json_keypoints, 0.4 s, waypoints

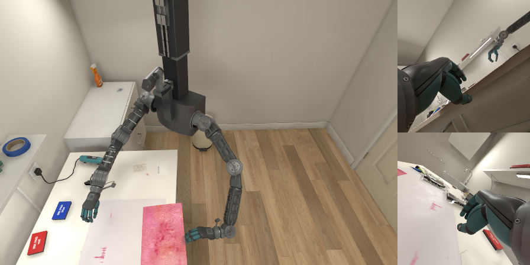R 812 -9 93, 47 19 -86, 80 32 51, 20, tips 15 29 124, 21 64 125, 4 64 125, -12 65 122. L 597 475 5, 68 -57 -46, -30 35 -89, 40, tips 15 -19 125, 21 -74 125, 4 -75 126, -12 -75 122. Base. Camera 994 778 1290, -61 -38 -69, -53 85 0
{"right": {"points": [755.6, -32.0, 196.0, 796.2, -15.6, 82.5, 828.0, -2.8, 102.7], "thumb": [14.8, 29.2, 124.4], "index": [21.0, 64.0, 125.4], "middle": [4.1, 64.0, 125.3], "ring": [-12.5, 65.0, 121.8]}, "left": {"points": [515.2, 543.8, 59.9, 587.6, 485.6, -21.7, 605.8, 464.5, 31.5], "thumb": [15.1, -19.2, 124.9], "index": [21.0, -74.0, 125.0], "middle": [4.1, -74.5, 125.6], "ring": [-12.4, -74.8, 121.7]}, "base": [0.0, 0.0, 0.000]}

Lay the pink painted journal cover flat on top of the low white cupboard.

{"right": {"points": [755.1, -32.8, 197.5, 795.6, -16.4, 84.0, 827.5, -3.5, 104.2], "thumb": [14.8, 28.9, 124.3], "index": [21.0, 65.0, 125.5], "ring": [-12.5, 64.9, 121.8]}, "left": {"points": [549.1, 520.3, 55.3, 621.0, 460.1, -25.4, 638.4, 439.1, 28.1], "thumb": [15.3, -19.5, 124.8], "index": [21.0, -74.1, 125.0], "middle": [4.1, -74.5, 125.8], "ring": [-12.5, -74.6, 121.7]}, "base": [0.1, -0.1, 0.000]}
